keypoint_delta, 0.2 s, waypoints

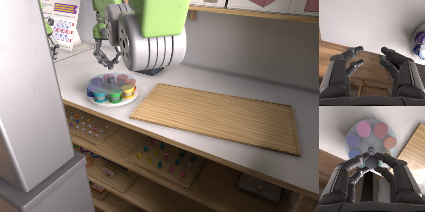R -187 335 880, 1 100 -2, 100 -1 2, 10, tips 19 -13 146, 18 13 145, -18 13 145, -18 -12 146. L -463 343 950, 0 100 0, 96 0 -29, 40, tips 18 28 147, 18 -28 147, -18 -28 146, -18 28 147. Base. Camera 1277, 0 52 86, 100 -1 0

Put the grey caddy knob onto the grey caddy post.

R498517502508499503488500503t499508497i500487495m500488495r500514494 L500500500505500498497500501t500500500i500500500m500500500r500501500 B500500500
